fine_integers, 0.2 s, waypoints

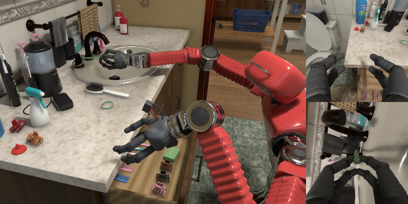R 1010 -231 893, 98 -14 -13, -16 -25 -95, 6, tips 18 -11 146, 18 11 147, -18 5 145, -18 -4 145. L 629 420 937, 85 0 -53, 0 -100 0, 62, tips 18 39 147, 18 -39 147, -18 -39 147, -18 39 147. Camera 413 917 1392, 23 -82 -52, -96 -27 -1
100974,-23097,89290,-14584,12786,-14230,598,1818,-1126,14598,1842,1072,14653,-1842,501,14496,-1842,-411,14497,62860,41986,93705,-27511,22,-15162,6199,1842,3900,14670,1842,-3899,14665,-1842,-3900,14664,-1842,3890,14664

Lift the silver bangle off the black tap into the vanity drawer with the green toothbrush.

100934,-23307,89695,-14584,12578,-13999,0,1778,1900,12775,1742,-3422,11158,-1842,-3289,11511,-1842,3467,11412,62873,42007,93715,-27511,22,-15163,6260,1842,3940,14696,1842,-3935,14667,-1842,-3935,14667,-1842,3925,14667
